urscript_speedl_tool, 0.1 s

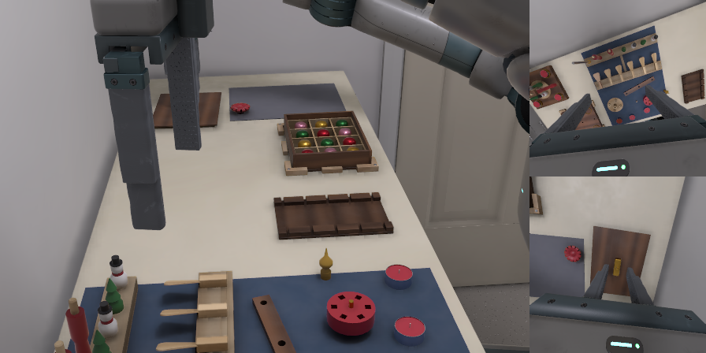R -191 502 1347, 1 100 -1, -100 1 -1, 42. L -89 261 492, 0 100 0, 12 0 99, 128. Base. Camera 563, -1 48 88, 100 3 0

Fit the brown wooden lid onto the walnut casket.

speedl(in_tool([0.000, 0.000, 0.000, 0.00, 0.00, 0.00]), a=5) # right
rq_move(170) # right
speedl(in_tool([-0.004, 0.002, -0.003, 0.00, 0.00, 0.00]), a=5) # left
rq_move(0) # left
set_base([0.000, 0.000, 0.00])
